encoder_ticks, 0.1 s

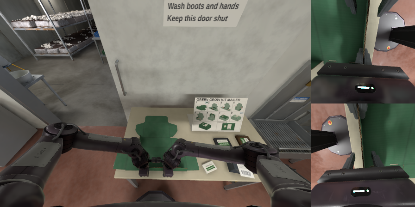R joints 45 33 -93 98 -55 -36 52, 310 -57 48, 0 14 -99, 100 -1 0, 50. L joints 62 27 -115 99 -47 -27 63, 313 51 48, 0 -14 -99, -100 1 0, 3. Torso joints 906. Base. Head 0 45. Camera 137 0 820, 71 0 -71, 0 -100 0
2562,2424,984,3168,1419,1638,2643,50,2755,2354,744,3172,1509,1741,2770,3,906,0,0,2048,2047,2557

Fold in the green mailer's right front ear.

2564,2442,984,3177,1412,1638,2641,50,2755,2354,744,3172,1510,1744,2769,0,906,0,0,2048,2047,2558
